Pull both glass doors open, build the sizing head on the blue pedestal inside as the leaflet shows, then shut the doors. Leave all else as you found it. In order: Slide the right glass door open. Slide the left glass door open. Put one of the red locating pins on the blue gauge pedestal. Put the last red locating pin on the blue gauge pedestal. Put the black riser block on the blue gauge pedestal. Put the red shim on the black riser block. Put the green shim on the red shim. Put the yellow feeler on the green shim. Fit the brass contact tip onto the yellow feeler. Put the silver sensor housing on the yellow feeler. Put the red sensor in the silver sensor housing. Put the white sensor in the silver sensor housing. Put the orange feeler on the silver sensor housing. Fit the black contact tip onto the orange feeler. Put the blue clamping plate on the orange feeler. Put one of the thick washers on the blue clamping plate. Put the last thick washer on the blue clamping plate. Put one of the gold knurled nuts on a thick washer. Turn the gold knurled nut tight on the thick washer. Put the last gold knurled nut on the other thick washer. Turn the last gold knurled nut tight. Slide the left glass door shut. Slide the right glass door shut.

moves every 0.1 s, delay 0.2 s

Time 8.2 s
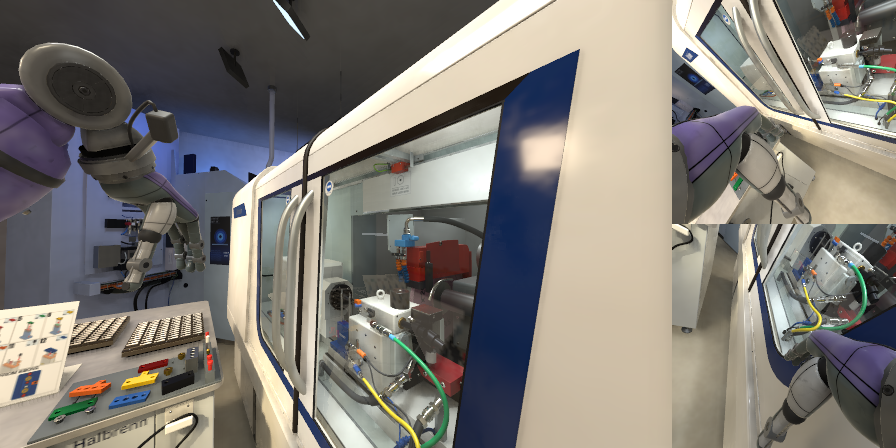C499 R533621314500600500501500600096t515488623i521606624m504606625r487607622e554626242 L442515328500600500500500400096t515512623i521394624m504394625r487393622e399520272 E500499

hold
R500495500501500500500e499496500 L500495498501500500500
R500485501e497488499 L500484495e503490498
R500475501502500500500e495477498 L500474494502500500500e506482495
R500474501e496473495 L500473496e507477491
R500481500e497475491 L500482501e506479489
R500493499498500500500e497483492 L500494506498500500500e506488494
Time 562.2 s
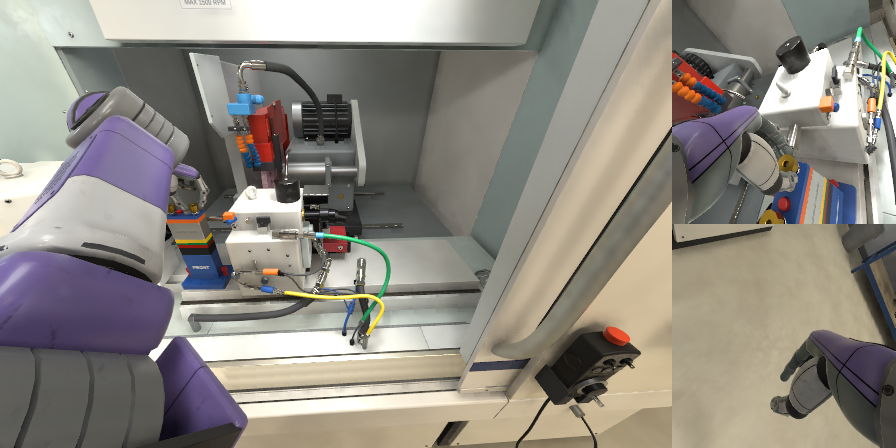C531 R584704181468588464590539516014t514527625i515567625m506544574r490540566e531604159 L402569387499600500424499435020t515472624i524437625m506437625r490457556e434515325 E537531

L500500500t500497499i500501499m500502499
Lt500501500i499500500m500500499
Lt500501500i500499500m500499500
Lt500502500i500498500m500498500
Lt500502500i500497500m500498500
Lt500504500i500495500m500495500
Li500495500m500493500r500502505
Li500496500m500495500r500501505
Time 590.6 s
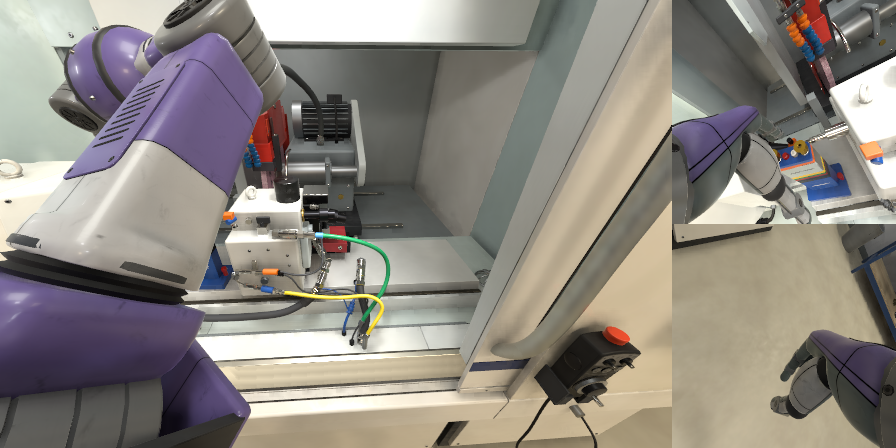C531 R584704181468588464590539516014t514527625i515567625m506544574r490540566e531604159 L402554373500600500529500404096t515512623i521398626m504394625r487395622e472494320 E537531

B483510543
B478513557
B474516566
B472516569
B473515567
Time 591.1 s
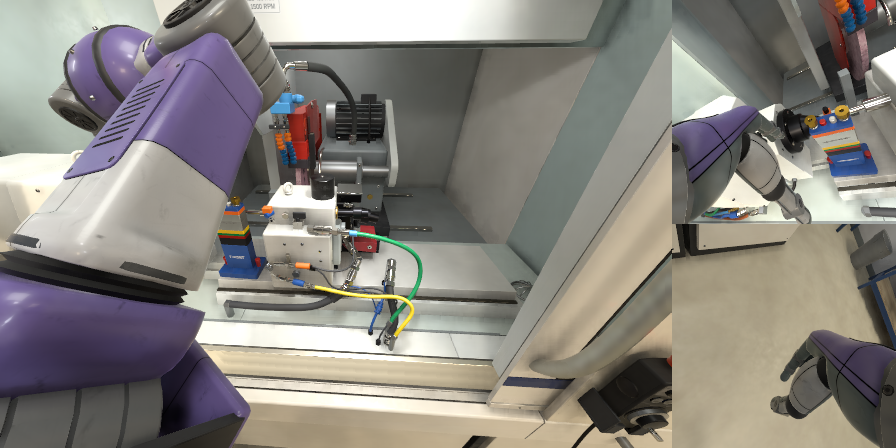C531 R584704181468588464590539516014t514527625i515567625m506544574r490540566e531604159 L402554373500600500529500404096t515512623i521399626m504394625r487394622e472494320 E537531

B476513561
B482511547
B488507531
hold
hold
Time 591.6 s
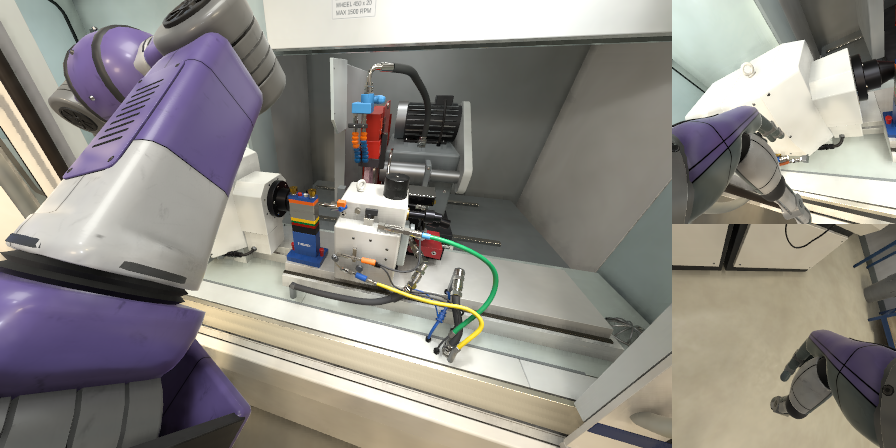C531 R584704181468588464591539516014t514527625i515567625m506544574r490540566e531604159 L402554373501600500529500404096t515512623i521399626m504394625r487394622e473494321 E537531

hold
hold
hold
hold
hold
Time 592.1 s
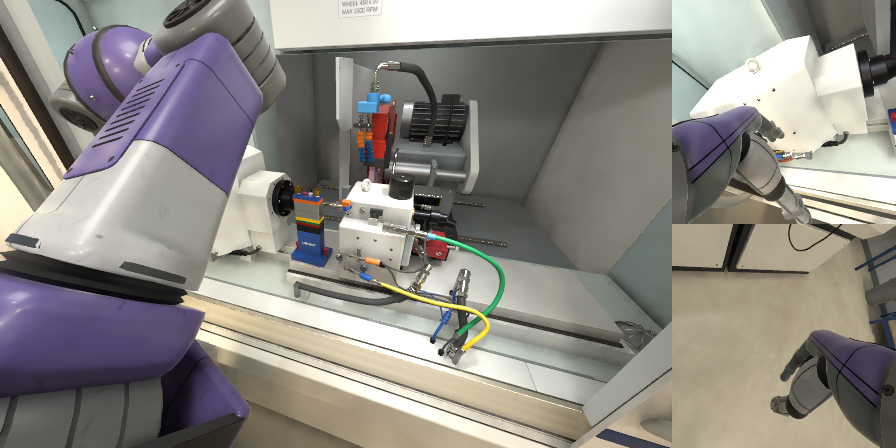C531 R584704181468588464590539516014t514527625i515567625m506544574r490540566e531604159 L402554373500600500529500404096t515512623i521399626m504394625r487394622e472494320 E537531

hold
L492499499504497498500t500497501i500501500m500504500r500503500
L482498497508493496500t500491501i500506500m500509500r500509500
L472496495511490494500t500489501i500508499m500512500r500512500
L467496495513489493500t500489500i500506499m500512500r500512500
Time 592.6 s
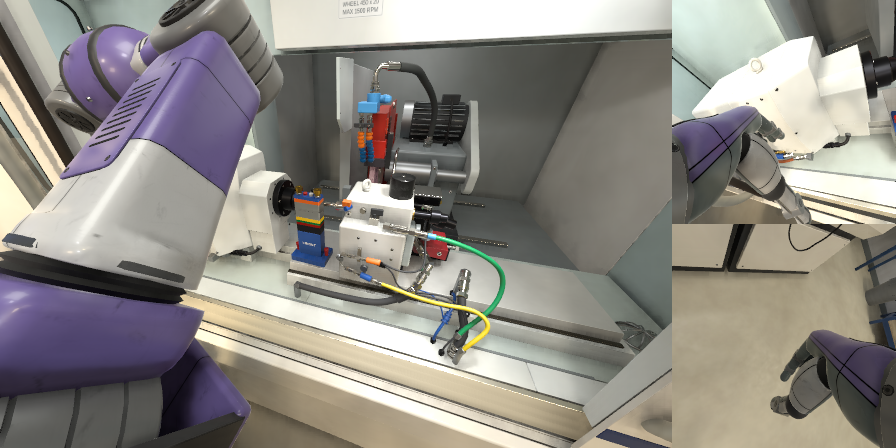C531 R583704181468588464590539516014t514527625i515567625m506544574r490540566e530604159 L399553373503600505533504406094t515509624i521402627m504398625r487397622e469493320 E537531

L465496495514488493500t500489500i500508499m500511500r500511500
L466497495514487493500t500491501i500503500m500503500r500506500
L468496495514488493500t500497500i500501500m500501500r500501500
L468497495514488493500t500497500i500502500m500501500r500501500e473495493
L470497496513488493500t500486499i500509500m500505500e475495492
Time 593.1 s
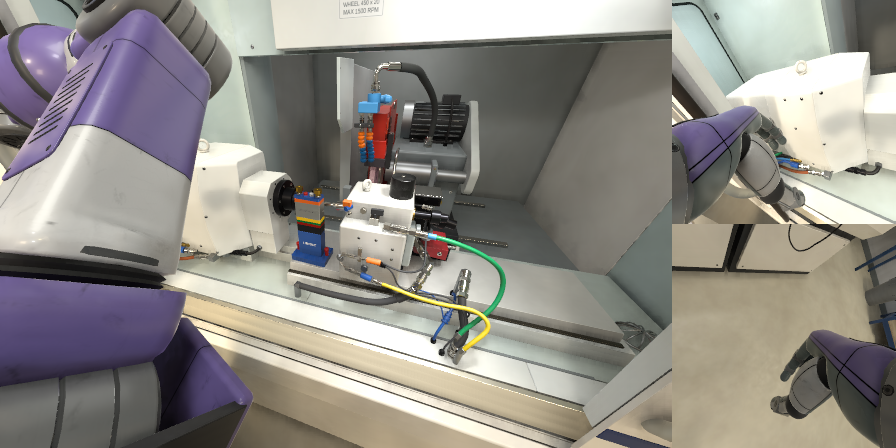C531 R583704181468588464590539516014t514527625i515567625m506544574r490540566e531604159 L382551371511595530554520418068t515493625i521411625m504410625r488412622e455490318 E537531

L471498496514487493500t500499500i500502500m500502500
L473498496514488493500m500501500
L475499496514488493500
L476499496514488493500i500499500
L476500496514487493500
